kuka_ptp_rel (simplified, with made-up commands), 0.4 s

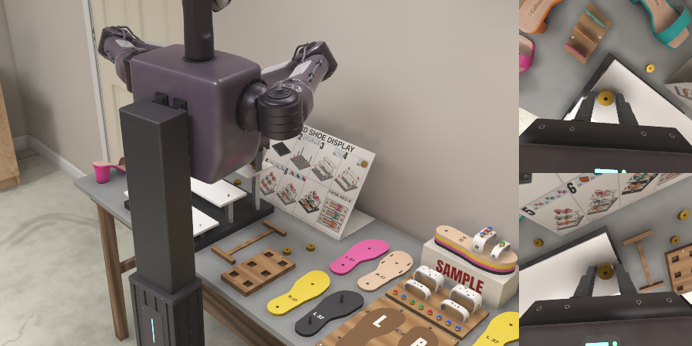R joints 98 -14 -120 76 -61 15 30, 424 120 198, -1 0 -100, -46 -89 0, 35. L joints 94 67 -113 86 -70 3 -48, 471 436 200, 0 0 -100, 39 -92 0, 35. Torso joints 879. Base. Camera -952 -948 1106, 70 53 -48, 61 -79 1

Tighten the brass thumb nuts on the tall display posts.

R: PTP_REL {A1 0.56, A2 0.20, A3 -0.06, A4 0.80, A5 0.40, A6 -0.16, A7 -44.66}
L: PTP_REL {A1 -2.71, A2 0.67, A3 4.06, A4 -0.09, A5 -1.35, A6 -0.97, A7 37.73}
SET_torso({t1 -1.6})
